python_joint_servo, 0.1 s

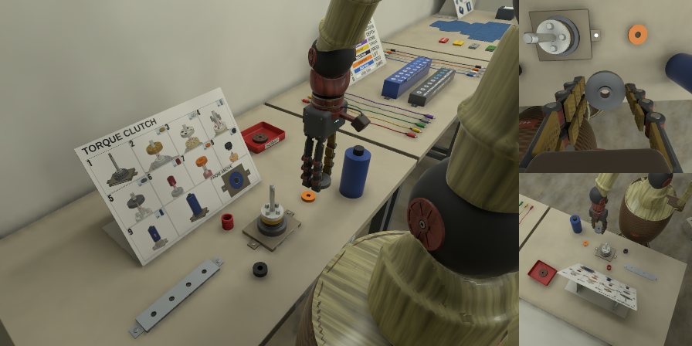R joints 35 -5 38 117 -1 30 -34, 342 -223 161, 0 -1 -100, 0 -100 1, 54. Torso joints 258. Base. Camera 31 339 638, 53 -60 -60, -76 -65 -2
arm.servo_j([0.614, -0.089, 0.668, 2.037, -0.019, 0.522, -0.598])
arm.gripper.move(0.054)
torso.move(0.258)
base.move(0.000, 0.000, 0.000)

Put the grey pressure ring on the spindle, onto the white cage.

arm.servo_j([0.493, -0.110, 0.635, 2.032, 0.001, 0.579, -0.493])
arm.gripper.move(0.044)
